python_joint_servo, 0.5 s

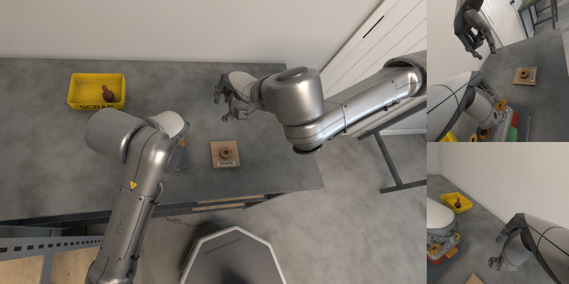R joints 67 36 -87 119 26 -79 108, 582 25 1048, 3 17 -99, 100 2 3, 23, tips 14 24 134, 16 78 136, 7 47 80, -11 44 71. L joints 16 24 -19 119 44 -86 -17, 545 160 974, 0 0 -100, -54 84 1, 10, tips 16 -32 134, 17 -68 135, 7 -49 67, -11 -46 61. Torso joints 886. Base. Camera 329 208 1506, 33 -26 -91, -33 -93 15
right.servo_j([1.175, 0.627, -1.523, 2.072, 0.447, -1.371, 1.894])
right.gripper.move(0.023)
right.move_thumb(0.014, 0.024, 0.134)
right.move_index(0.016, 0.078, 0.136)
right.move_middle(0.007, 0.047, 0.080)
right.move_ring(-0.011, 0.044, 0.071)
left.servo_j([0.273, 0.420, -0.336, 2.076, 0.776, -1.505, -0.290])
left.gripper.move(0.010)
left.move_thumb(0.016, -0.032, 0.134)
left.move_index(0.017, -0.068, 0.135)
left.move_middle(0.007, -0.049, 0.067)
left.move_ring(-0.011, -0.046, 0.061)
torso.move(0.886)
base.move(0.000, 0.000, 0.000)

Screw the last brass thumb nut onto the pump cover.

right.gripper.move(0.022)
right.move_middle(0.007, 0.047, 0.079)
left.servo_j([0.260, 0.418, -0.344, 2.047, 0.768, -1.471, -0.315])
left.gripper.move(0.000)
left.move_thumb(0.018, -0.051, 0.128)
left.move_index(0.019, -0.051, 0.129)
left.move_middle(0.007, -0.048, 0.068)
left.move_ring(-0.011, -0.046, 0.060)
base.move(0.000, 0.000, -0.001)
